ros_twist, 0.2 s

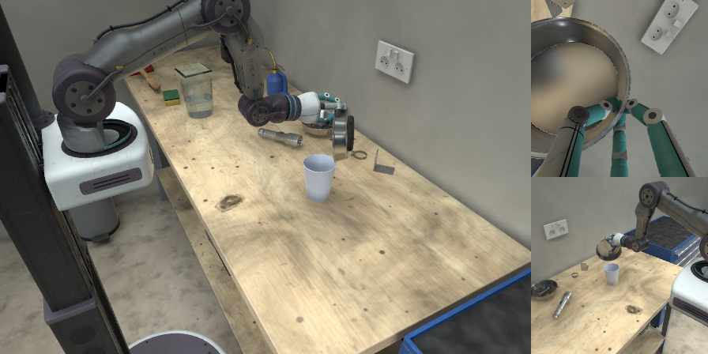R 613 -38 273, 98 -7 -19, 19 -2 98, 0, tips 0 -9 123, 2 1 121, -4 3 121. Camera 63 -764 711, 34 74 -58, 90 -44 -3

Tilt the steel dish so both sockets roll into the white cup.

twist: {linear: {x: -0.022, y: 0.016, z: -0.002}, angular: {x: -0.15, y: -0.17, z: 0.05}}
gripper: {position: 0.033}
thumb: {thumb_x: 0.000, thumb_y: 0.000, thumb_z: 0.000}
index: {index_x: 0.000, index_y: 0.000, index_z: 0.000}
middle: {middle_x: 0.000, middle_y: 0.000, middle_z: 0.000}
